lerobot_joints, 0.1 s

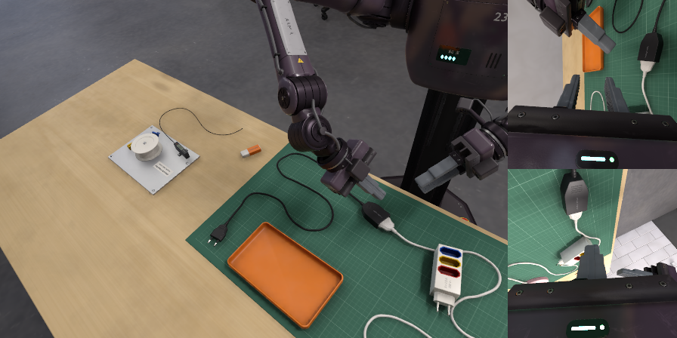R joints -54 137 38 107 -17 43 101, 464 -78 975, -15 67 -73, -90 22 39, 0. L joints 116 52 -124 140 -16 -34 -145, 447 1 1030, 64 -60 -48, -48 18 -86, 36. Torso joints 694. Base. Camera 928 0 1584, -51 -44 -74, -51 85 -15
{"right_j1.pos": -54.0, "right_j2.pos": 137.2, "right_j3.pos": 38.2, "right_j4.pos": 106.8, "right_j5.pos": -17.0, "right_j6.pos": 43.2, "right_j7.pos": 101.0, "right_grip.pos": 0, "left_j1.pos": 116.3, "left_j2.pos": 51.6, "left_j3.pos": -123.5, "left_j4.pos": 140.2, "left_j5.pos": -16.4, "left_j6.pos": -34.5, "left_j7.pos": -145.4, "left_grip.pos": 33, "t1.pos": 694.5, "forward.pos": 0.0, "left.pos": 0.0, "turn_left.pos": 0.0}

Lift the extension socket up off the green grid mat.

{"right_j1.pos": -53.5, "right_j2.pos": 136.9, "right_j3.pos": 37.9, "right_j4.pos": 107.8, "right_j5.pos": -17.1, "right_j6.pos": 41.7, "right_j7.pos": 100.8, "right_grip.pos": 36, "left_j1.pos": 116.3, "left_j2.pos": 51.6, "left_j3.pos": -123.5, "left_j4.pos": 140.2, "left_j5.pos": -16.4, "left_j6.pos": -34.4, "left_j7.pos": -145.5, "left_grip.pos": 33, "t1.pos": 694.5, "forward.pos": -0.1, "left.pos": 0.1, "turn_left.pos": 0.0}
